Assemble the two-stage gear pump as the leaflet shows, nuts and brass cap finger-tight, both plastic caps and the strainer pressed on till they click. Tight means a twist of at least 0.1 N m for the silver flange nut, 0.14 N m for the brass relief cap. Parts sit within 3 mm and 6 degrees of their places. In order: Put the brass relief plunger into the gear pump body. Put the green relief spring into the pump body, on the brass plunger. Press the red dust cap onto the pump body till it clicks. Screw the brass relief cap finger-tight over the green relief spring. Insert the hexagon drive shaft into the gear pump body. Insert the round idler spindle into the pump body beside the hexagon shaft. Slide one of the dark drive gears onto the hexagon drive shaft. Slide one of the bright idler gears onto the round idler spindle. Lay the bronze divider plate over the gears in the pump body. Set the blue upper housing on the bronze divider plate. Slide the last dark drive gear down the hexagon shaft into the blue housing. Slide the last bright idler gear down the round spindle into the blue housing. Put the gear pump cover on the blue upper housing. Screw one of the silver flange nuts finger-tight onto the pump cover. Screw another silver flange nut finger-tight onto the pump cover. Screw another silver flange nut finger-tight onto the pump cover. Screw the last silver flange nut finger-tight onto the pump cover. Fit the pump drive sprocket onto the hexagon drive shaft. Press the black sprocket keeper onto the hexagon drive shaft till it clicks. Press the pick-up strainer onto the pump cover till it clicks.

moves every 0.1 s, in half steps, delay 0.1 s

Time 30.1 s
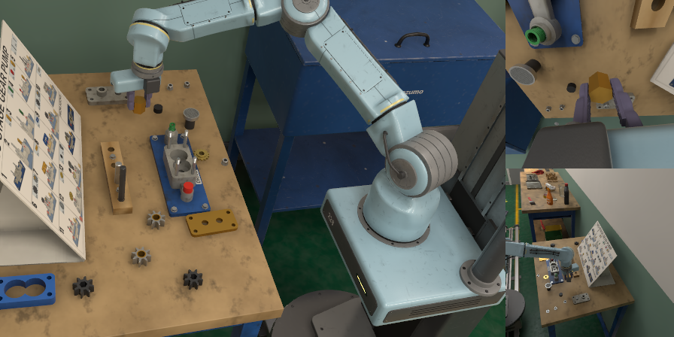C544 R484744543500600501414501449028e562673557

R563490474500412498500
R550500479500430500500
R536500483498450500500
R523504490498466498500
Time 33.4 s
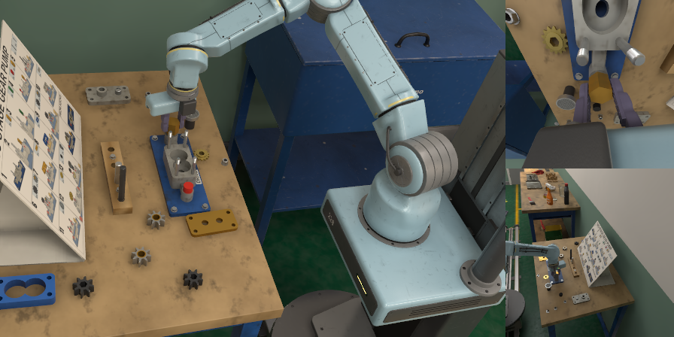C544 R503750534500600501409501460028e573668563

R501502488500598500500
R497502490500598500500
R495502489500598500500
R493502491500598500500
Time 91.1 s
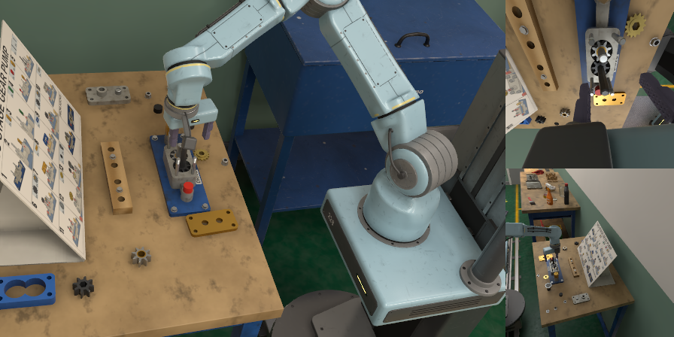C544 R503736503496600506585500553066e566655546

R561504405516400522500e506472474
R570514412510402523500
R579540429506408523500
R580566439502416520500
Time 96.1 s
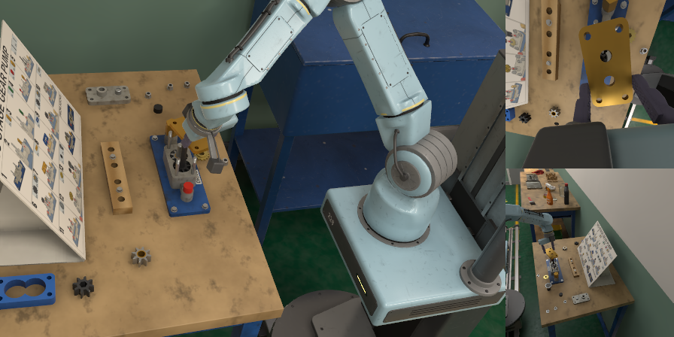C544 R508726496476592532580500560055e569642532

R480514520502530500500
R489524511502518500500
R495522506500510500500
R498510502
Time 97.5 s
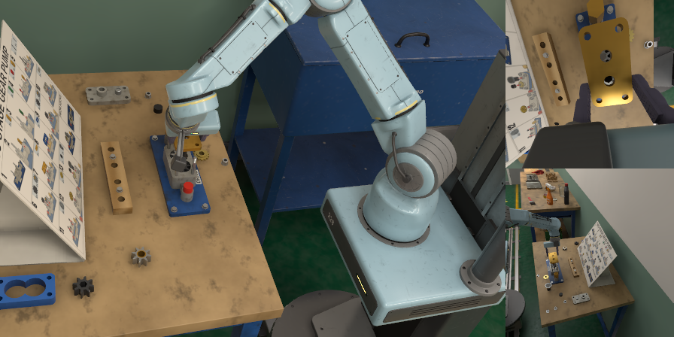C544 R501732503488591539596500528055e562647531

R500514500
R500520500500500500500
R500526500
R502522500
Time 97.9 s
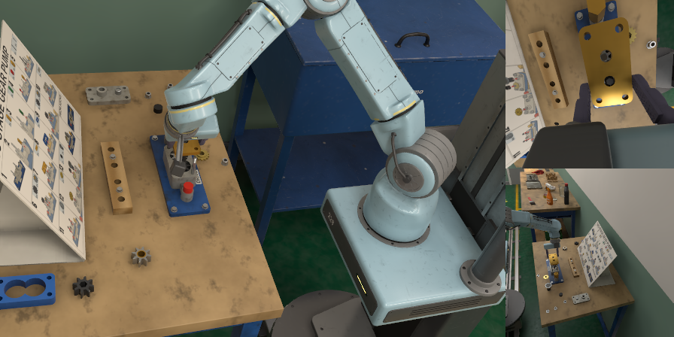C544 R501735503488591539596500529055e560649531

R502518500
R502518500
R500520500
R500518498
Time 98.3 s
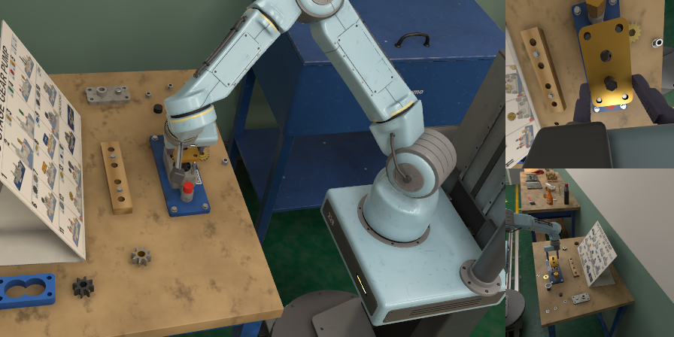C544 R501740503488591539596500529055e558652532

R500518500
R500524500
R500532500
R500534500
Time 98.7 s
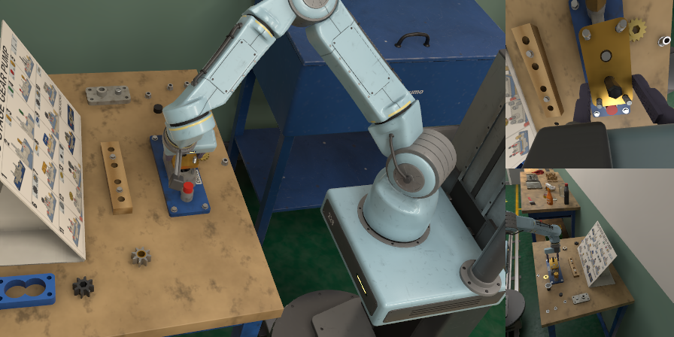C544 R501745503488591539596500529055e556655532

R502528500
R502512500
R500502500
hold
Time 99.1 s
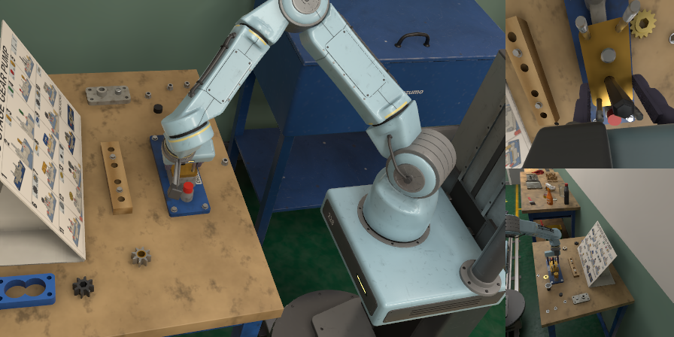C544 R501751503488591539596500529055e554659533

hold
R500500500500500500510
R500500500500500500509
hold
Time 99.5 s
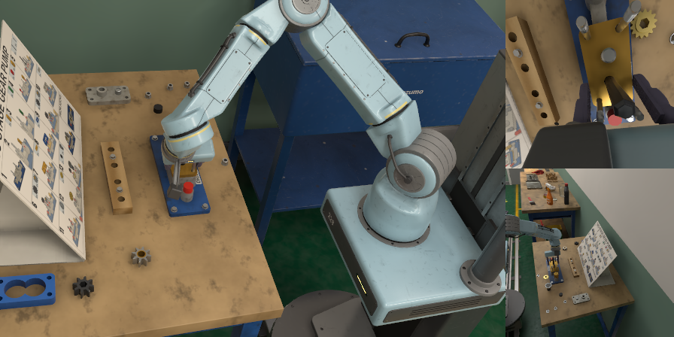C544 R501751503488591539596500529056e553659533

hold
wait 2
R500484500
R498462498
R499432488500496500500
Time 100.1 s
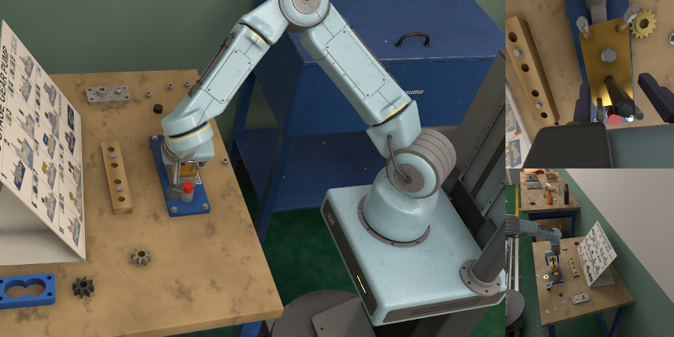C544 R501750503488591539596500529064e554658533

R498412474500490500500
R497410445502480500500
R493424419502468500500
R486452394502458502500
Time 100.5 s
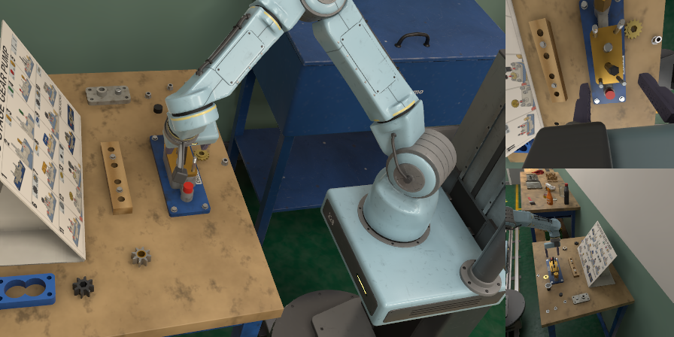C544 R501733497485591538593500537064e560648528

R479476382504452502500
R471492379504448502500
R465500384502448502500
R456500389502450504500
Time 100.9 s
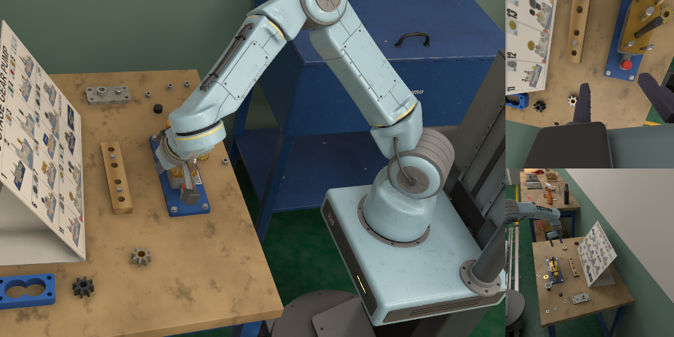C544 R496726472472590533575499567064e556647515

R450502391502450504500
R444500394502448504500
R435500402502448504500
R425500405500450504500
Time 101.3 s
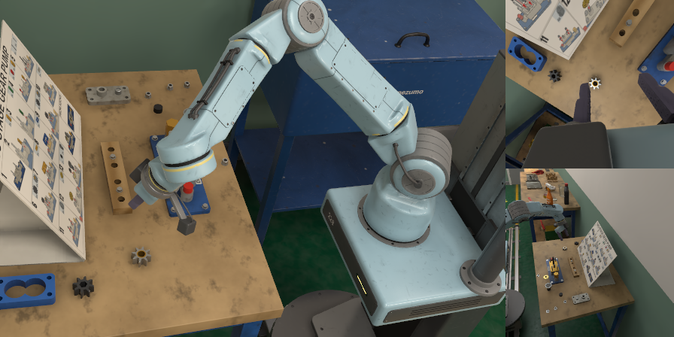C544 R486726449459589521544499590064e548653503

R418500408500450504500
R412500413500450504500
R409504419500450504500
R418520434500458504500
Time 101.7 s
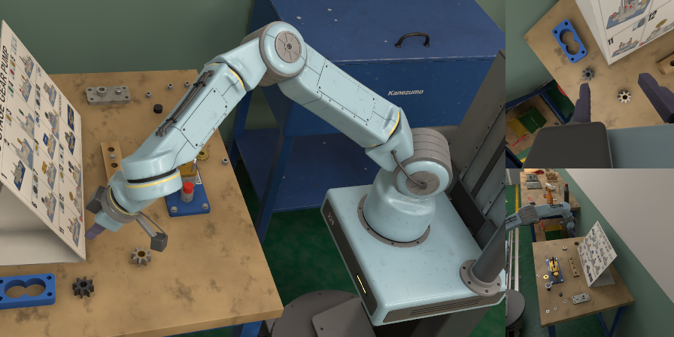C544 R468726429453588505508499600064e539664491

R430540451498468504500
R449568467498476504500
R464588481498484504500e471584487
R477592490500492502500e476582496
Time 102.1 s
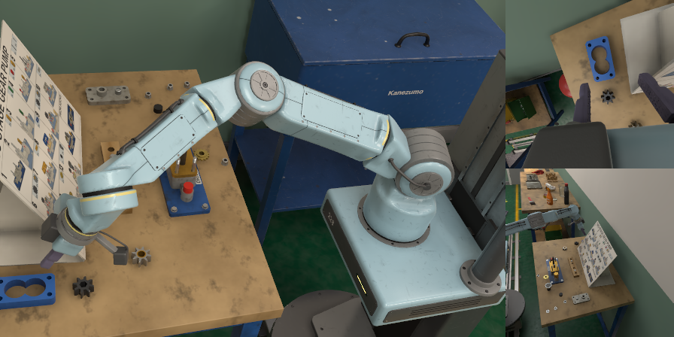C544 R454735417452587491481499598064e533680481

R486586497e484568501
R494562497500498502500e490544501
R498540500e494526501
R500520502
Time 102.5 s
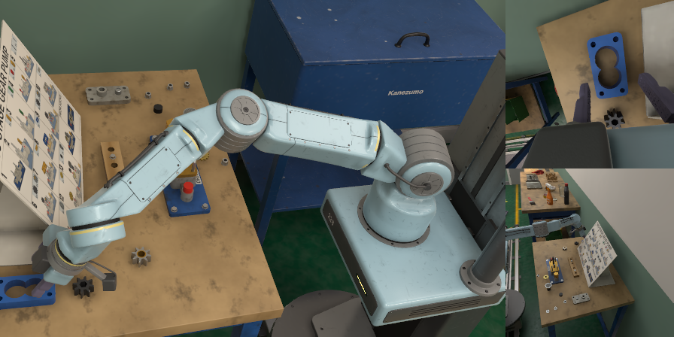C544 R451752415451587489477499597064e529694480

R500510502
hold
hold
hold
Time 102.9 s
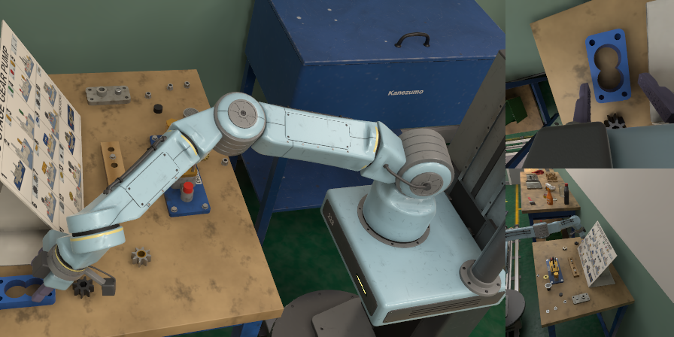C544 R450755415451587489477499597064e529696481

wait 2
R502506500
R502514500498500500500
R500524502
R500528502
R500524502
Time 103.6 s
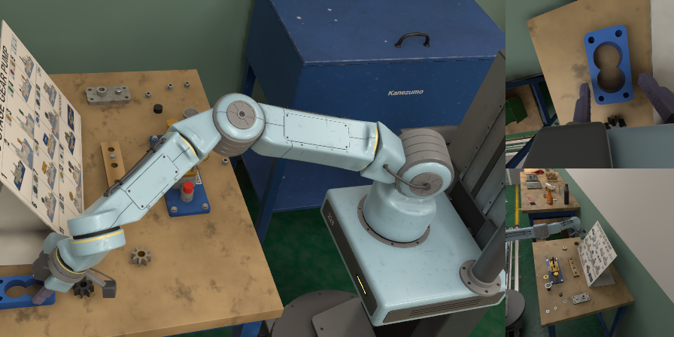C544 R451758415451587489477500597064e528698481

R500518504
hold
hold
R500498500500500500460
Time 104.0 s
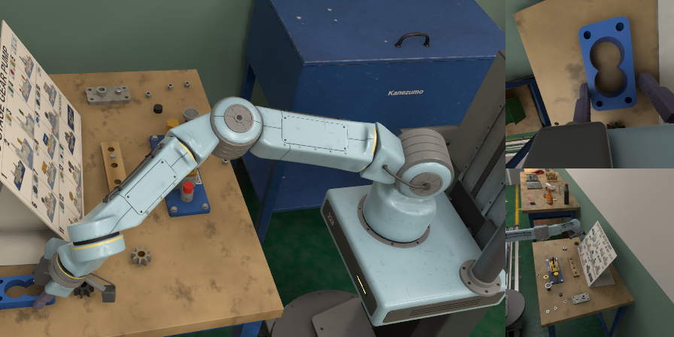C544 R450762416451587489477500597064e528700482

R500500500500500500460
R500500500500500500460
R500500500500500500490
R500500500500500500490
